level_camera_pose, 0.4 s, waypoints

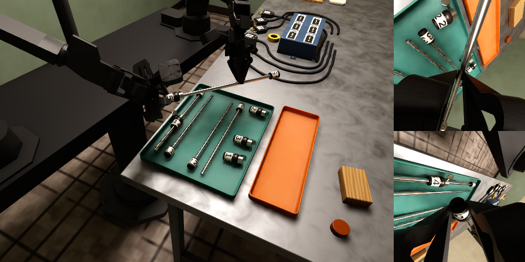R -69 459 571, 46 68 57, -27 -50 82, 22. L 135 447 645, 5 79 -61, 22 -60 -77, 9. Camera 587, 2 72 70, 100 -2 0
R483615393546568557473450582022 L534612411505579439522440423009

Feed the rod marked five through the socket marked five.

R486615394546568557472450582012 L530612410505579439522440423000
